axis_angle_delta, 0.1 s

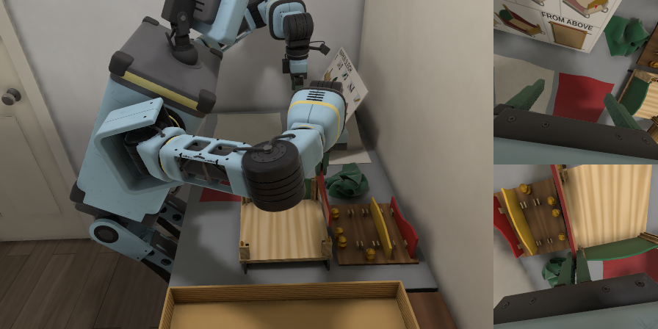R 467 -173 937, -1 0 -100, -100 0 1, 5. L 437 130 1010, -1 1 -100, -1 -100 -1, 110. Base. Camera 318 -961 1527, -4 81 -58, 100 0 -7

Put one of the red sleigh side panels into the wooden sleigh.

right position: 0.0 0.0 -0.6; gripper: 0.0
left position: 0.0 0.0 0.0
